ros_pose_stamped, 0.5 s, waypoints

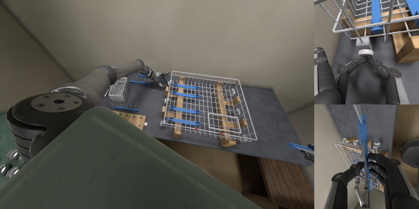R 488 -441 291, 46 46 -76, -78 -21 -60, 9, tips 0 -15 145, 23 12 146, 0 12 147, -23 12 147. L 700 318 49, 45 -61 -65, -89 -34 -30, 1, tips 0 11 142, 23 -99 133, 0 -7 144, -23 -95 135. Base. Camera 108 42 733, 45 28 -85, 54 -84 0
right_pose: {position: {x: 0.4875, y: -0.4412, z: 0.2912}, orientation: {x: -0.774, y: 0.531, z: -0.066, w: 0.340}}
right_gripper: {position: 0.0091}
right_thumb: {thumb_x: 0.0000, thumb_y: -0.0152, thumb_z: 0.1446}
right_index: {index_x: 0.0230, index_y: 0.0117, index_z: 0.1460}
right_middle: {middle_x: 0.0000, middle_y: 0.0116, middle_z: 0.1467}
right_ring: {ring_x: -0.0230, ring_y: 0.0117, ring_z: 0.1467}
left_pose: {position: {x: 0.6995, y: 0.3176, z: 0.0485}, orientation: {x: 0.710, y: -0.565, z: 0.405, w: 0.111}}
left_gripper: {position: 0.0005}
left_thumb: {thumb_x: 0.0000, thumb_y: 0.0112, thumb_z: 0.1419}
left_index: {index_x: 0.0230, index_y: -0.0986, index_z: 0.1328}
left_middle: {middle_x: 0.0000, middle_y: -0.0070, middle_z: 0.1443}
left_ring: {ring_x: -0.0230, ring_y: -0.0953, ring_z: 0.1355}
base: {forward: 0.0000, left: 0.0000, turn_left: 0.000}

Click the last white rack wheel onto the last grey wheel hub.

right_pose: {position: {x: 0.4777, y: -0.3409, z: 0.2845}, orientation: {x: -0.793, y: 0.541, z: -0.049, w: 0.276}}
right_gripper: {position: 0.0000}
right_thumb: {thumb_x: 0.0000, thumb_y: -0.0034, thumb_z: 0.1398}
right_index: {index_x: 0.0230, index_y: 0.0056, index_z: 0.1440}
right_middle: {middle_x: 0.0000, middle_y: 0.0048, middle_z: 0.1440}
right_ring: {ring_x: -0.0230, ring_y: 0.0047, ring_z: 0.1437}
left_pose: {position: {x: 0.6764, y: 0.3429, z: 0.0773}, orientation: {x: 0.661, y: -0.618, z: 0.418, w: 0.073}}
left_gripper: {position: 0.0322}
left_thumb: {thumb_x: 0.0000, thumb_y: 0.0237, thumb_z: 0.1451}
left_index: {index_x: 0.0230, index_y: -0.1037, index_z: 0.1277}
left_middle: {middle_x: 0.0000, middle_y: -0.0229, middle_z: 0.1468}
left_ring: {ring_x: -0.0230, ring_y: -0.1016, ring_z: 0.1296}
base: {forward: 0.0008, left: -0.0010, turn_left: -0.004}
